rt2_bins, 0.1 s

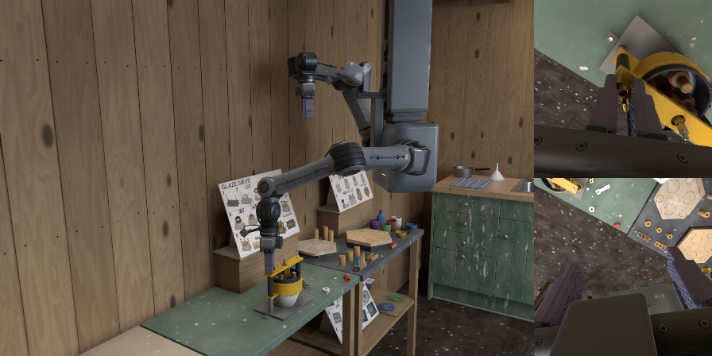R 392 5 693, 0 0 -100, 0 -100 0, 94. L 570 329 176, 0 0 -100, -24 -97 0, 16. Base. Camera 632 1813 774, -4 -98 -18, -100 4 -2

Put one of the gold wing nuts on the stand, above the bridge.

0 128 128 128 128 128 128 0 128 128 128 128 128 123 147 128 128 128
